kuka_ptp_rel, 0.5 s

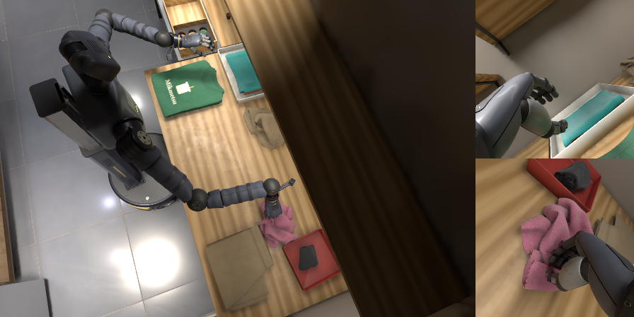R joints 32 53 -9 64 25 -94 76, 496 -645 796, 1 21 -98, -7 -98 -21, 13, tips 15 34 123, 21 61 125, 4 64 125, -12 62 122, -27 64 109. L joints 35 63 -49 125 1 -28 67, 561 173 952, 63 -32 -71, -64 31 -71, 45, tips 15 -17 125, 21 -77 125, 4 -77 125, -13 -78 122, -28 -80 109. Torso joints 631. Base. Camera 172 -705 2136, 21 25 -95, 88 -47 7

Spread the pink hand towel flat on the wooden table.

R: PTP_REL {A1 -0.53, A2 -0.20, A3 0.08, A4 0.55, A5 -0.05, A6 -0.06, A7 0.50}
R: GRIP(0.0)
R: SET_thumb({thumb_x 0.8, thumb_y 5.3, thumb_z -0.7})
R: SET_index({index_x -0.1, index_y -6.1, index_z -0.3})
R: SET_middle({middle_x 0.0, middle_y -7.5, middle_z -0.7})
R: SET_ring({ring_x 0.0, ring_y -9.1, ring_z 0.1})
R: SET_little({little_x 0.0, little_y -7.2, little_z 0.0})
L: GRIP(45.6)
